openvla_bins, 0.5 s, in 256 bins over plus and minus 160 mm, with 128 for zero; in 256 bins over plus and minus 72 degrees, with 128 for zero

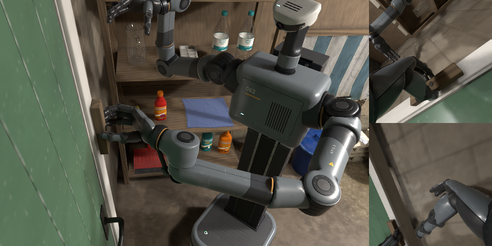R -167 -305 863, -29 87 -39, -90 -39 -20, 96, tips 17 -13 122, 29 106 124, 6 107 125, -18 107 121. L -207 13 756, -99 4 -13, 12 67 -73, 34, tips 17 -21 124, 26 -71 125, 6 -71 125, -15 -70 122. Camera 1846, 5 -74 -67

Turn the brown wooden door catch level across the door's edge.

128 128 128 128 128 128 255 128 128 128 128 128 128 128 128 128 128 128 128 128 128 128 128 128 128 40 131 93 114 126 149 121 128 142 124 128 131 127
